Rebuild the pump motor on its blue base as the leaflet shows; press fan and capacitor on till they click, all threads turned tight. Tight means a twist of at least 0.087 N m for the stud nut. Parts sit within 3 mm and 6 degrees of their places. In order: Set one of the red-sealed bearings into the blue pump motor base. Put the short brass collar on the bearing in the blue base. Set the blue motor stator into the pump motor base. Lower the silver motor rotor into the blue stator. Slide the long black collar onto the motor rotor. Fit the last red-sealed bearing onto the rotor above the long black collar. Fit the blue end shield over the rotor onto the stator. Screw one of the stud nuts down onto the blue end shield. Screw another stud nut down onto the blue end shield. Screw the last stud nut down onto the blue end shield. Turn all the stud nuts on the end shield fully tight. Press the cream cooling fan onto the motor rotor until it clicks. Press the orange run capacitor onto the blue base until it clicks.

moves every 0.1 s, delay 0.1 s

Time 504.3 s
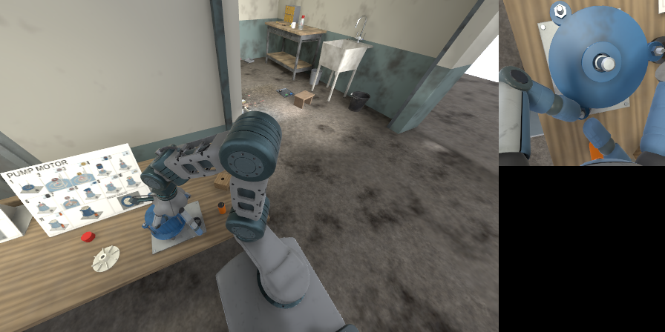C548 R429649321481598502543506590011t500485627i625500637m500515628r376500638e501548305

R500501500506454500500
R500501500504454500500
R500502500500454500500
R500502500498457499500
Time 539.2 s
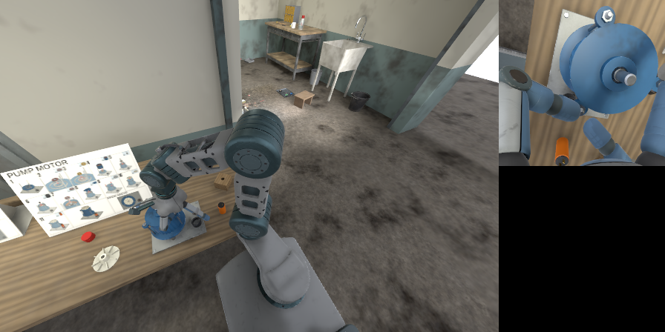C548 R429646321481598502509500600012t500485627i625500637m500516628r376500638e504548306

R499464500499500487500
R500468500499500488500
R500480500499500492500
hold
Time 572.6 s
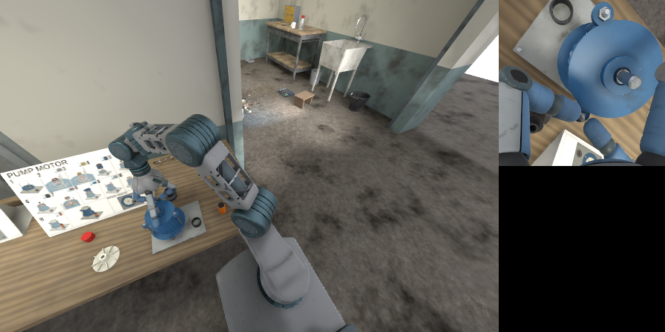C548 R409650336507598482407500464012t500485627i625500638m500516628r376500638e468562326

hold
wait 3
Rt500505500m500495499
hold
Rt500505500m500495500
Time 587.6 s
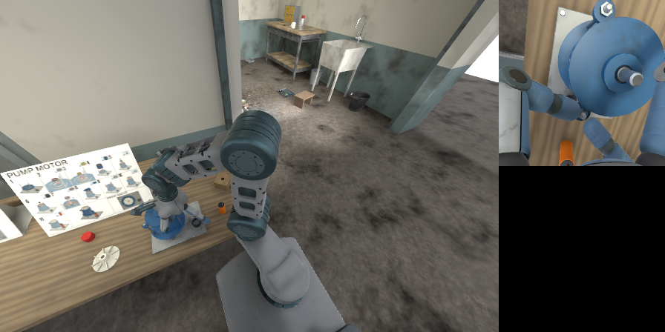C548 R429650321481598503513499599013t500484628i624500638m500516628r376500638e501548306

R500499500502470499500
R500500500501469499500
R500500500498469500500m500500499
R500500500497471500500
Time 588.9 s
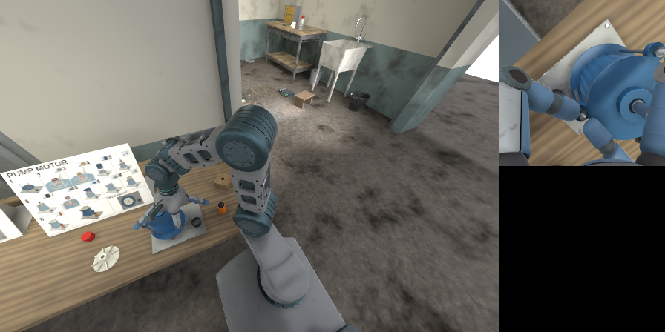C548 R429650321483598491450500586012t500484628i624500638m500516627r376500638e499549311

R500500500
hold
hold
Rt500505499m500495500
hold
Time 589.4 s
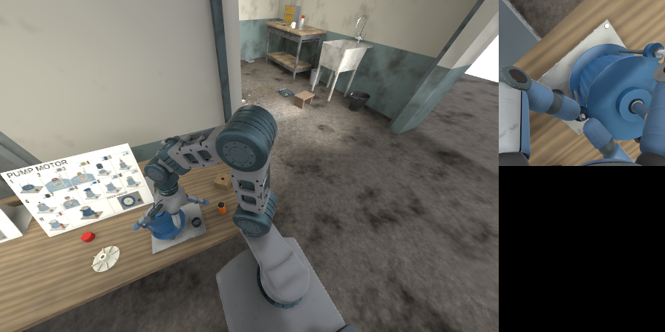C548 R429650320483598491450500586012t500484628i624500638m500515627r376500638e499549311

Rt500505500
Rt500505500
Rt500505500m500501500
Rt500501499m500498498
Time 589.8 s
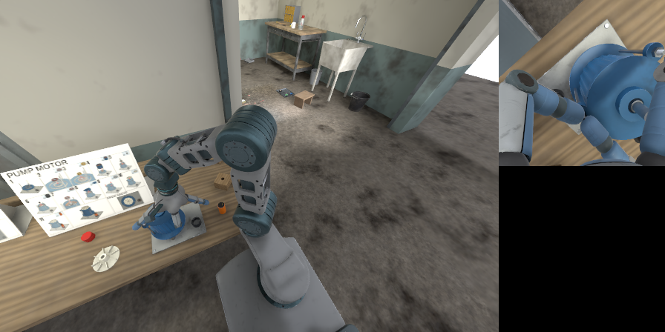C548 R429650320483598491450500586002t500491628i624500638m500512628r376500638e499549311

Rt500503495i497500502m500491493r503500503
Rt500506491i494500505m500486487r506500505
Rt500508491i493500506m500485486r507500506
Rt500509491i493500505r507500506
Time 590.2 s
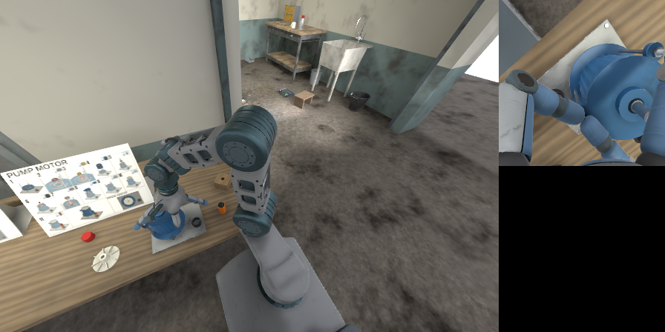C548 R429650320483598491450500586002t500490627i620500641m500511627r380500642e499549311

Ri493500505r507500505
Ri493500505r507500505
Ri493500505r507500505
Rt500509492i508500494r494500495
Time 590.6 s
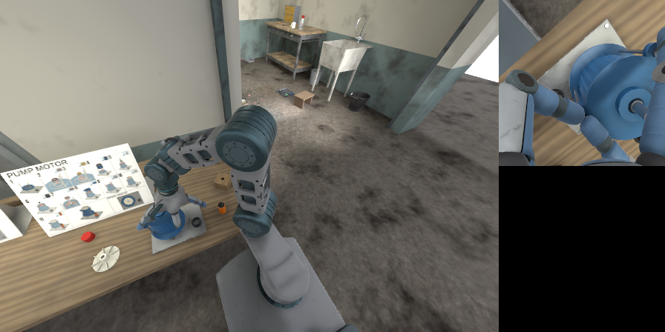C548 R429650320483598491450500586002t500490627i612500648m500511627r388500648e499549311

hold
hold
Ri507500493r492500493
Ri506500494r492500492
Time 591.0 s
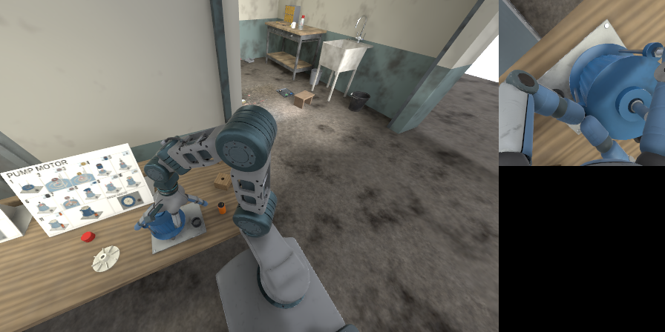C548 R429650320483598491450500586002t500490628i620500642m500511627r382500643e499549311

Ri505500495
Rr496500496
hold
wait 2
R500500500500505500500
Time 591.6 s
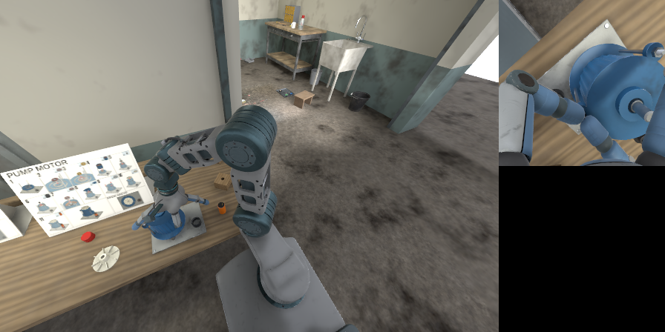C548 R429650320483598491450500586002t500490628i625500637m500511627r376500637e499549311

R500500500500510500500
R500500500500512500500
R500500500500512500500
R500500500500512500500
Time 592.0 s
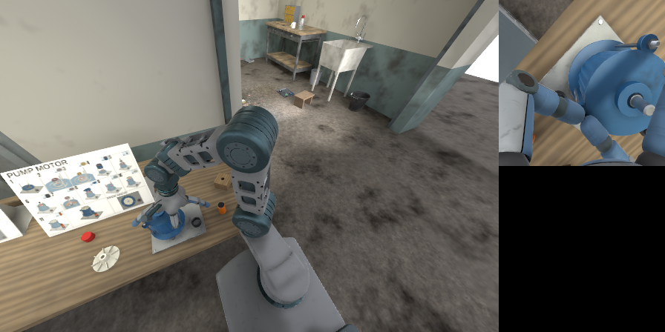C548 R429650321482598493461500592002t500490628i625500637m500511628r376500637e500549310

R501500500500512500500
R501500500500512500500
R501500500500512500500
R500500500500512500500
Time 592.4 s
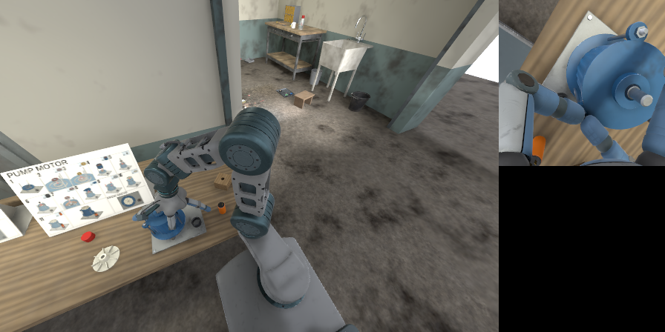C548 R429649321481598496478500597000t500492626i625500637m500511628r376500637e501548308

R501501499500512499500t500507494
R501501499500512500500
R501501499500512500500m500485484
R501501499500511500500
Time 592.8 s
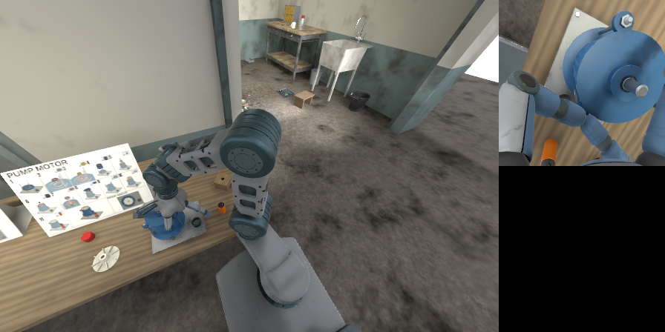C548 R428649321480598500495499600000t500492626i625500637m500511629r376500637e501548307

R501501499499510499500t500506495
R501501499499507500500
R500501499500503500500
Rm500485483
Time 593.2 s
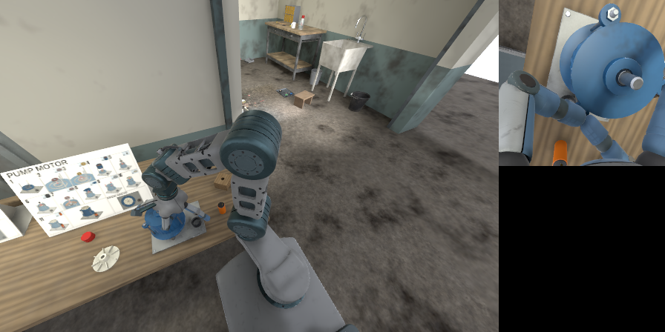C548 R429649321480598501507500600000t500492626i625500637m500511629r376500637e502548306

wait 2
Rt500503498m500492492r499500499
Rt500501500i499500500m500500501r499500500
Rt500498500i499500500m500502500r499500500
Rt500495500i501500499m500505500r501500500
Rt500494500r500500499
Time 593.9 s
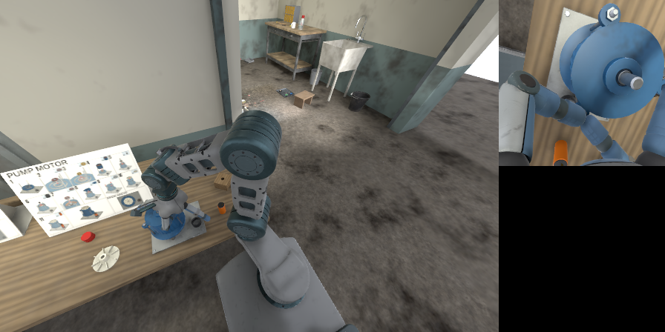C548 R428649321481598502507500600001t500492626i622500639m500512629r375500637e501548306

Rm500504500r500500499
Rt500497501i502500499m500501500r500500501
Ri501500500m500500499
hold
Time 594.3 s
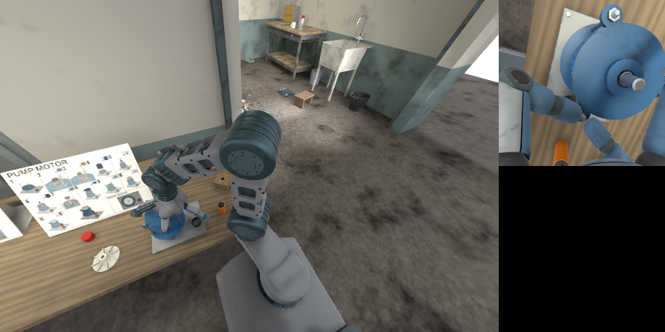C548 R429650321481598502507500600011t500486626i624500637m500516629r376500638e501548306

Rm500499499
hold
hold
R501490500
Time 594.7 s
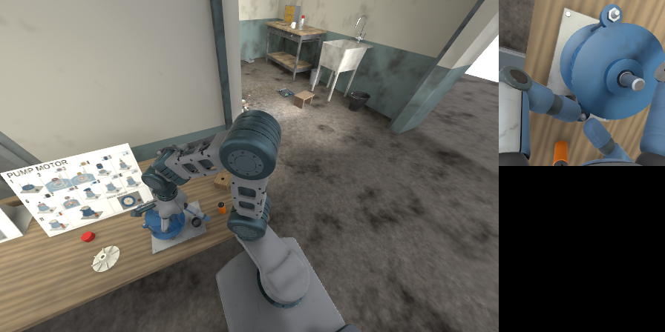C548 R428650321481598502507500600012t500485627i625500638m500516628r376500638e501548306

R501480500500500499500
R500469500499500494500
R500464500499500489500
R499463500499500487500
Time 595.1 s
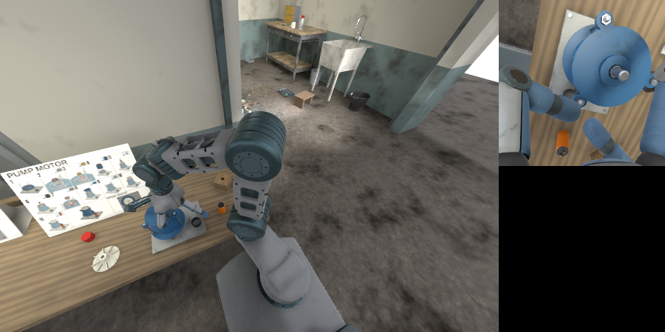C548 R429640321486599501507500600011t500485627i624500638m500516628r376500638e503549305

R500467500499500488500
R500480500499500492500
hold
hold
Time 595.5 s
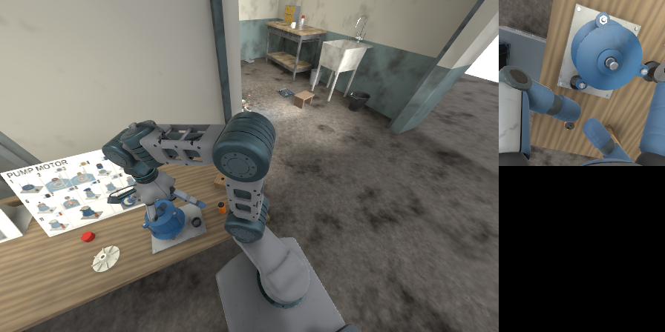C548 R429629321499600500507500600011t500485627i624500638m500516628r376500638e499548305

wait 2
Rt500497505i498500502m500502504r501500502
Rt500483521i491500508m500517520r508500507
Rt500457531i481500514m500546531r519500513
Rt500433524i474500516m500565526r526500516
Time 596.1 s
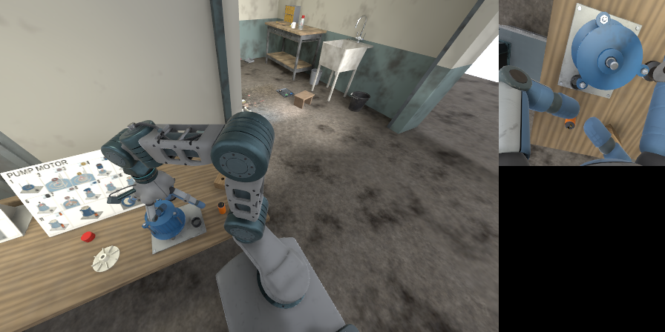C548 R429629321500600500507500600019t500480635i622500640m500519634r378500640e498548305

Rt500440509i477500513m500561511r523500513
Rt500464499m500538500
Rt500486497m500519497
Rt500496499m500508498
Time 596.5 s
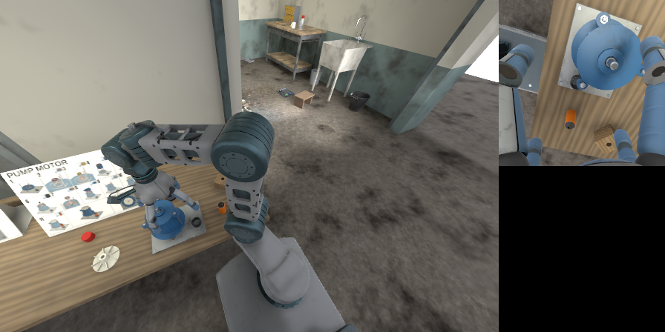C548 R429629321500600500507500600156t500410658i596500656m500586659r404500656e498548305

hold
R492497498500496500500t500512500i487500500m500489499r513500500
R477494495500488500500m500488500
R460492491500480500500t500511500i489500500m500489500r511500500
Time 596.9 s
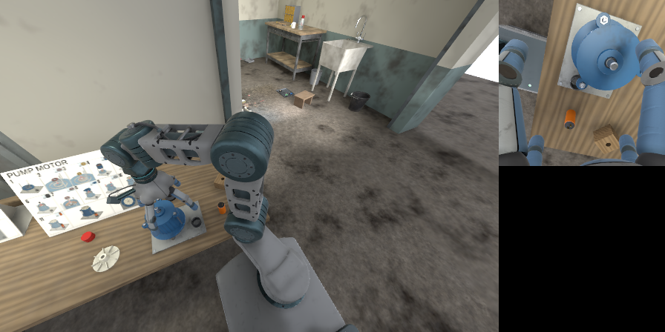C548 R428629320500600500505500600160t500409658i591500658m500591658r408500658e497548305

R447494487501474500500t500511500i490500500m500489500r511500500
R441499483501471500500t500511500i489500500m500489500r511500500
R440505480500470500500t500511500i489500500m500489500r511500500
R441512478500470501500t500511500i490500500m500489500r511500500
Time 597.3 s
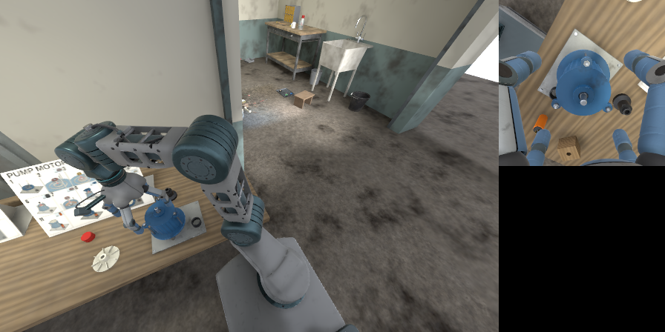C548 R408626315500600500470500596130t500426658i576500658m500575658r424500658e478551304

R443518476500470501500t500511500i489500500m500489500r511500500
R446523474500469501500t500511500i489500500m500489500r511500500
R448528473500469501500t500511500i489500500m500489500r511500500
R452532473500470501500t500512500i489500500m500489500r511500500
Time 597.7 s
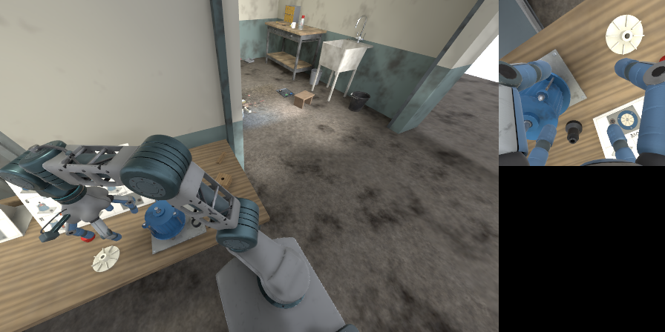C548 R384633305501600500432501573104t500440658i564500658m500563658r437500658e455560300

R454535472500470501500t500512500i489500500m500488500r512500500
R460533474500473501500t500512500i488500500m500488500r512500500
R469528479500478502500t500513500i488500500m500488500r512500500
R481518487500485502500t500513499i487500499m500487499r513500499
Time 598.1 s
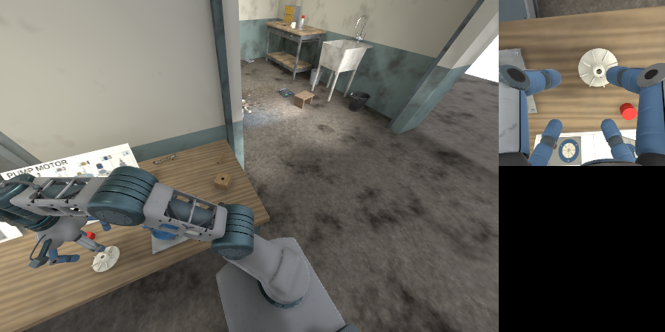C548 R366647294502600500408502539076t500454658i551500658m500549658r450500658e437575293

R492508495t500512499i487500499m500487499r513500499
R498502499t500506500i487500500m500487500r513500500
Rt500504500i490500500m500495500r505500500
Ri495500500m500495500r505500500
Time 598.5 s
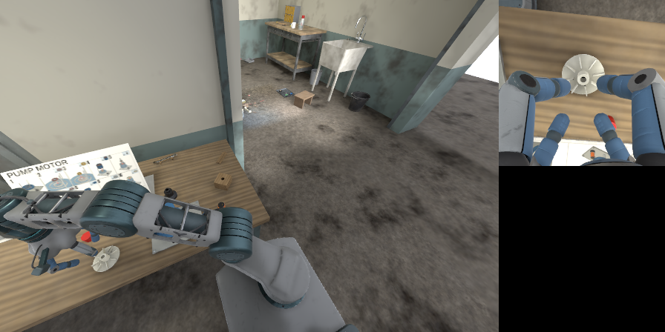C548 R360652290500600500403500526047t500469657i536500657m500535657r465500657e432580291

R500502500500501500500t500505499i493500498m500493498r507500498
R499514500500505500500t500501500i498500500m500497500r503500500
R498528501500510500500t500508497i487500495m500488495r512500495
R498537501500513500500t500498501i501500501m500501501r499500501
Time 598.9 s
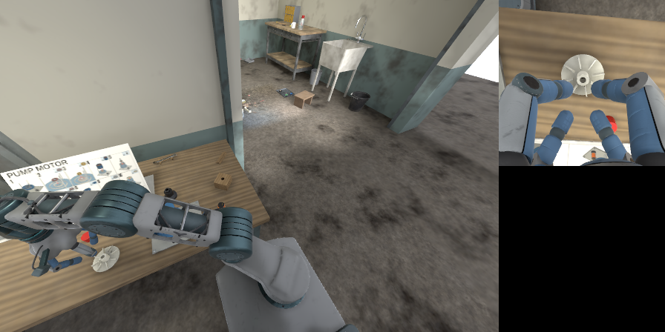C548 R360654290500600500404500529037t500472657i528500657m500528657r471500657e432580291

R498538501500513500500
R499533500500509500500
R499525500m500503501
R500520500500501501500
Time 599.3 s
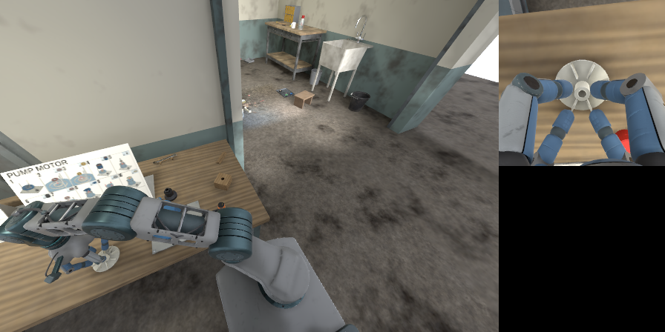C548 R359669291501600500410501545038t500471658i528500657m500528657r471500657e429586291

R500517501
R500510501
R500503500
hold
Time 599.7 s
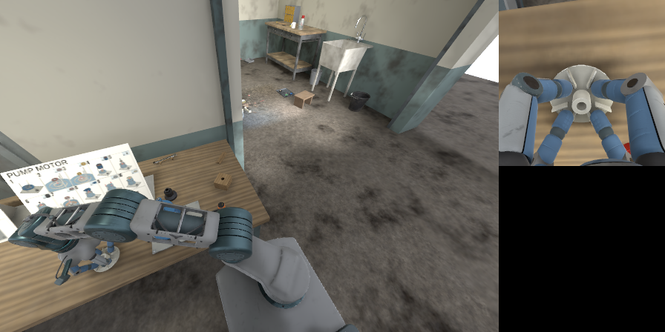C548 R359676291500600500411500546040t500470658i529500658m500529658r471500658e428588291

hold
hold
Rt500506500i495500500m500495500r505500500
hold
Rt500506500i494500500m500495500r505500500
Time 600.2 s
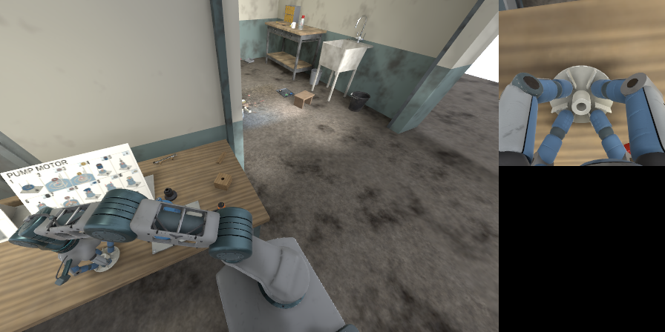C548 R359676291500600500411500545038t500471658i528500658m500529658r471500658e428588291

Rt500506500i494500500m500495500r505500500
Rt500506500i495500500m500495500r505500500
Rt500506500i494500500m500495500r505500500
Rt500507500i494500500m500495500r505500500
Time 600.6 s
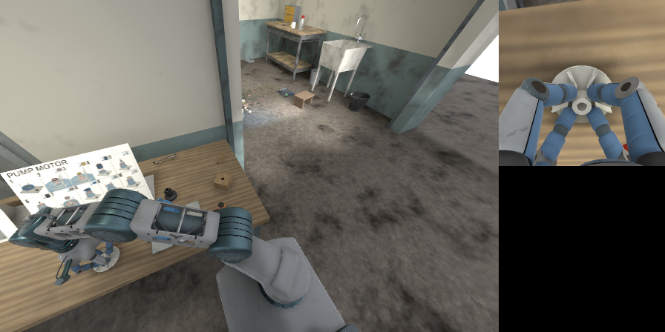C548 R359676291500600500411500545024t500480658i521500658m500522658r478500658e428588291

Rt500501499i494500500m500499500r506500500
Rt500507496i492500496m500491496r508500496
Rt500516491i478500487m500477488r522500488
Rt500524486i467500477m500466478r533500478
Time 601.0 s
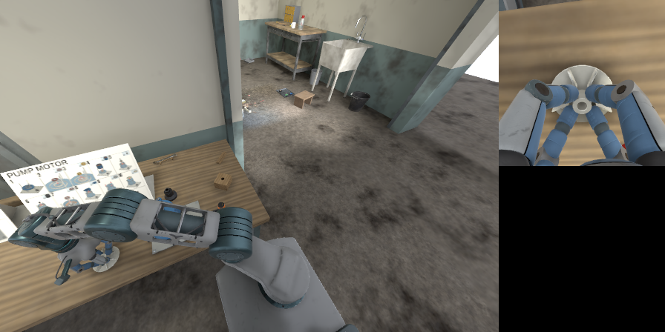C548 R359676291500600500411500545020t500481658i519500659m500521658r480500659e428588291

Rt500526484i465500475m500465476r535500475
hold
Rt500525485
Rr534500476
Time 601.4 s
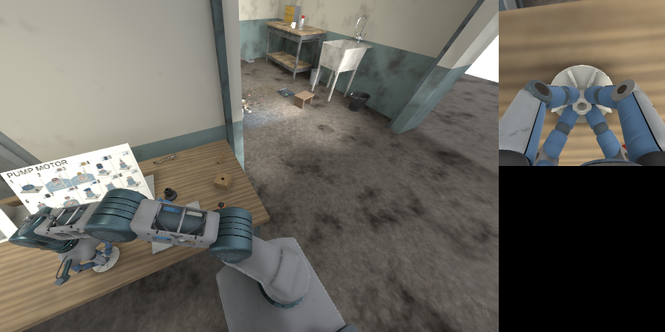C548 R359676291500600500411500545017t500483657i517500657m500518657r482500657e428588291

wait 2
R500490500
R500481500
R500475500
R500474500
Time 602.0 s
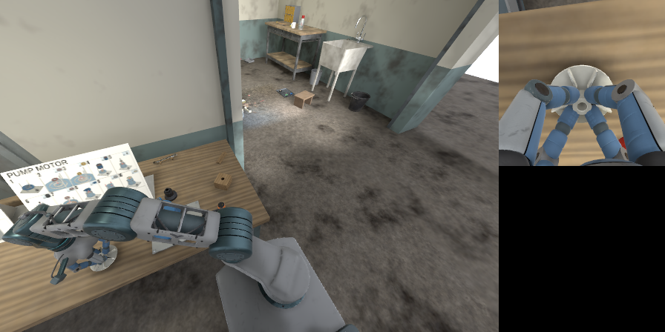C548 R359671291500600500411500545017t500483657i517500657m500518657r482500657e429586291

R500475500
R501478500
R501487500
hold
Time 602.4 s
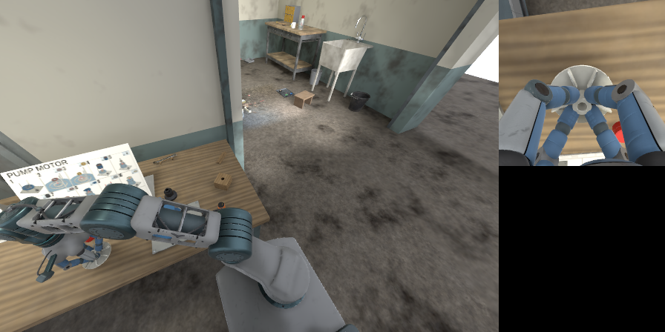C548 R359661291500600500411500545017t500483657i517500657m500518657r482500657e430583291

hold
hold
hold
R508488507500499500500
R516476513
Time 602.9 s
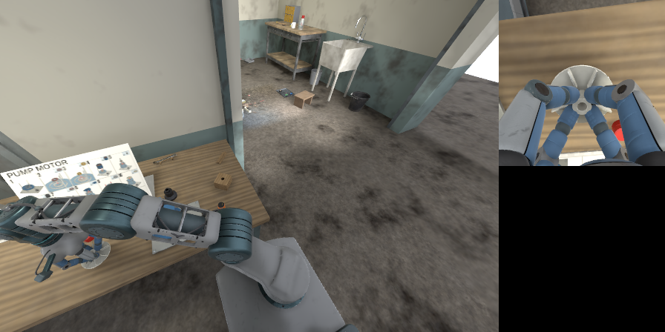C548 R360661291500600500411500545017t500483657i517500657m500518657r482500657e431582291

R526464520500499500500
R531459523500498500500e532470518
R534457525500497500500e536471520
R537457526500497499500
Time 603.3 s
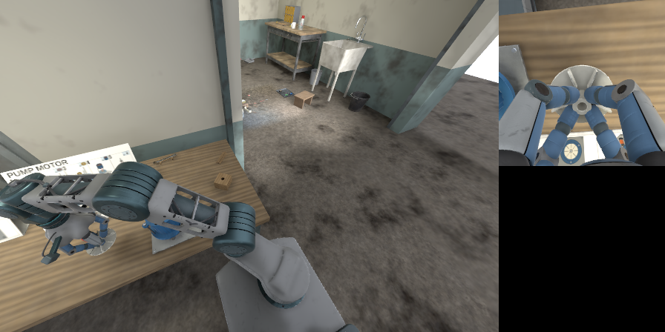C548 R370646299499600500410499543017t500483657i517500657m500518657r482500657e441571296

R540460525500497499500
R542463524
R546468526500498500500
R549475526500497499500
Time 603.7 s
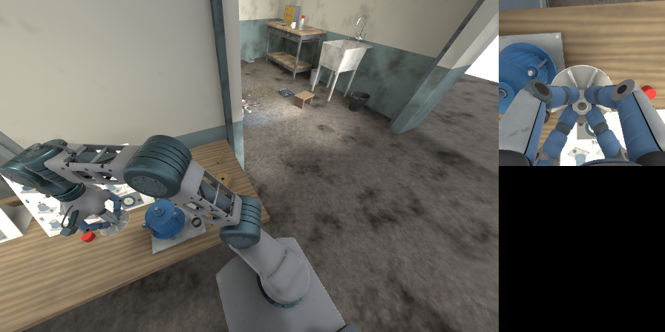C548 R387630310499600500408499540017t500483657i517500657m500518657r482500657e457560303

R552486525499497499500
R551497523499498499500
R544506518500498499500
R532511512
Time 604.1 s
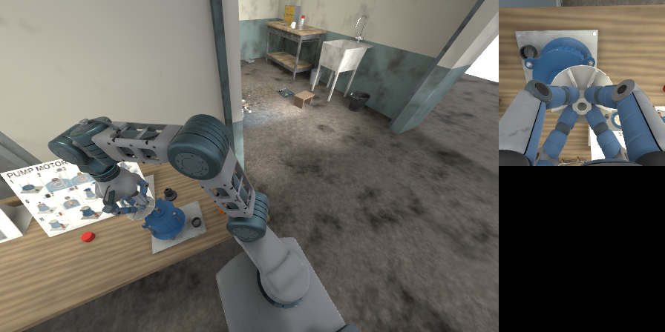C548 R408625320499600500407499536017t500483657i517500657m500518657r482500657e477552308

R517508506500499499500
hold
Rt500524486i465499475r534499476
hold
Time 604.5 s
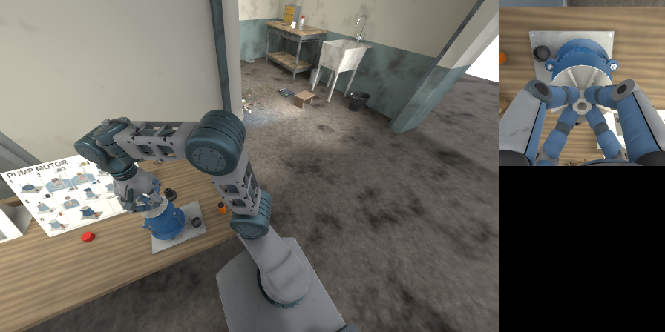C548 R414628322499600500406499535017t500483657i517500657m500518657r482500657e485551310

R500500500
R500503500
R501508500499500501500
R501512500
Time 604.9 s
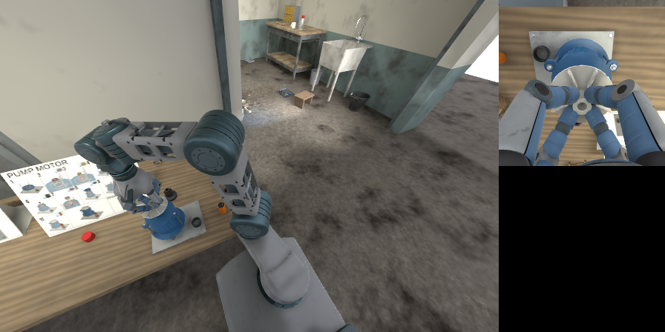C548 R414629322499600500406500535017t500483657i517500657m500518657r482500657e485551310

R501511500
R500510500
R500509500
R500509500
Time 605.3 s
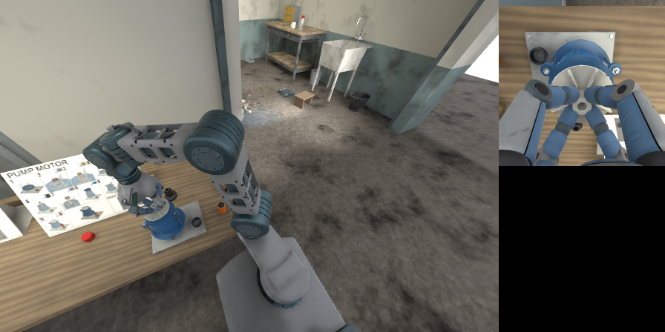C548 R414634322499600499406499535017t500483657i517500657m500518657r482500657e484551311

R500509500
R500507500
hold
hold
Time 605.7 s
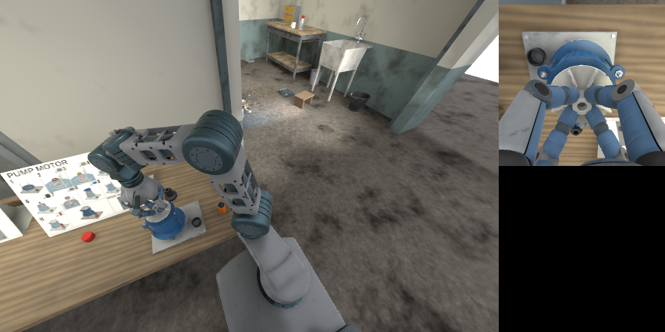C548 R414637322499600499406499535017t500483657i517500657m500518657r482500657e483551311

R500500500
Ri465499475r534499476
Ri465499475r534499476
R500502500i465499475r534499476
R500505500i465499475r534499476
R500507500i465499475r534499476
R500509500t500523486i465499474r534499476
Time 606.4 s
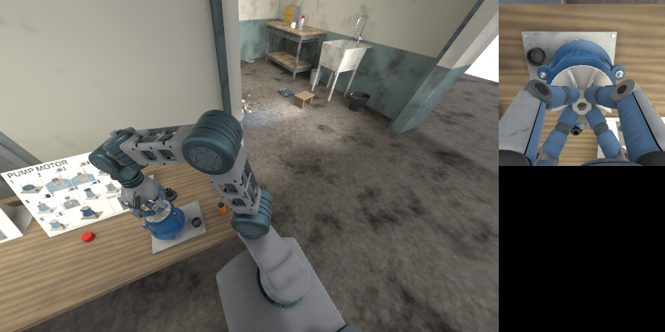C548 R414637323498600499406499535017t500483657i517500657m500518657r482500657e483551311

R500511500i465499474r534499476
R500513500t500525485i466500476
R500515500500499499500
R500517500
hold
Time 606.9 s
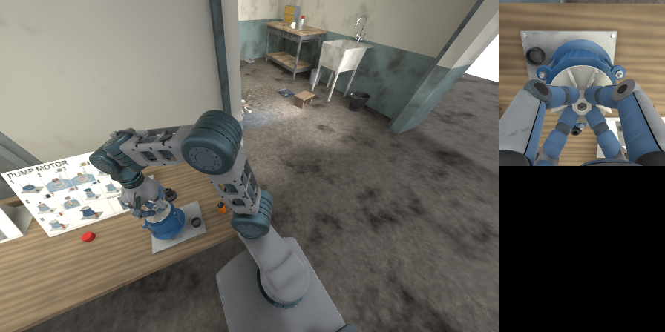C548 R413638323498600499406498535016t500483657i517500657m500518657r482500657e482552311

hold
R500511500
R500506500
R500503500
R500500500
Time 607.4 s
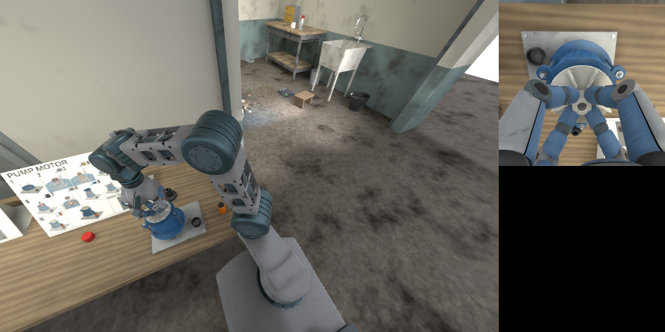C548 R414637322498600499406499535016t500483657i517500657m500518657r482500657e483551311

R500499500
R500498500
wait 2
R501499500t500513494i481500490m500481490r518500490
R501500500t500499500i501500500m500500499r501500500
R500500500t500498500i502500500m500502500r498500500
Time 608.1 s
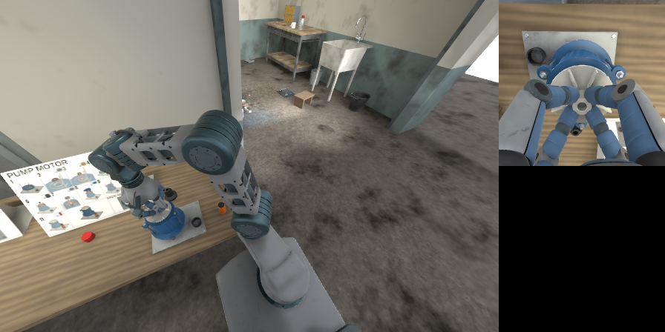C548 R414637322499600499406499534017t500482657i518500657m500519657r481500657e483551311

Rt500496500i504500500m500504500r496500500
Rt500494500i506500500m500506500r494500500
R500499500t500494500i506500500m500506500r494500500
R500491500t500496500m500503500r497500500
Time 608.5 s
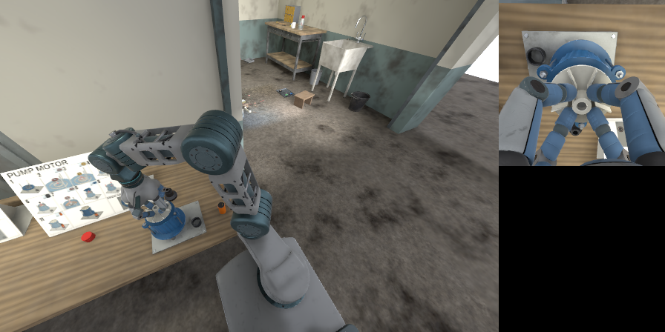C548 R414637322499600499406499534028t500477658i523500657m500524657r476500657e483551311

R500483500t500499500i502500500
R501478500
R501479500
R500487500
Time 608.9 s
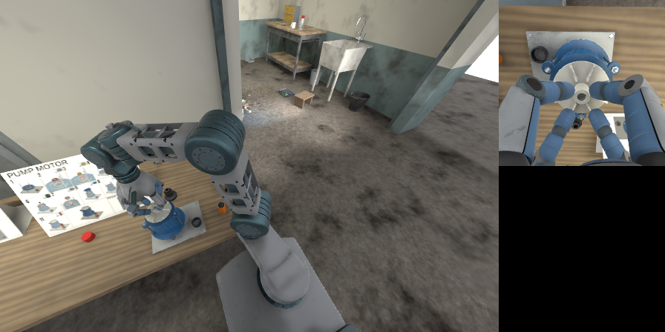C548 R414630322499600499406499534032t500475658i526500658m500526657r474500657e485551310

hold
hold
hold
hold
R513498507501493502500t500490500i510500500m500510500r490500500
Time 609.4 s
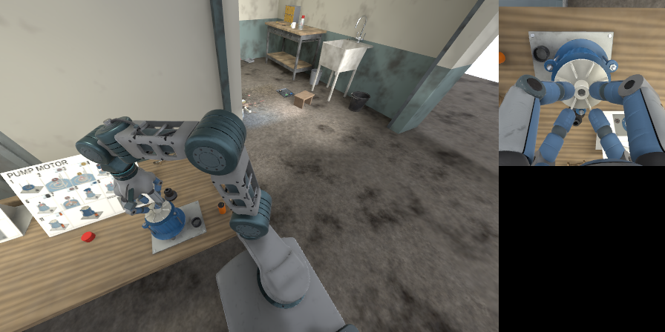C548 R414628322499600499406499534032t500475658i526500658m500526657r474500657e485551310

R528497514501486505500
R543502520502479507500m500508500
R549510523503475508500
R551518523504473508500r499500500
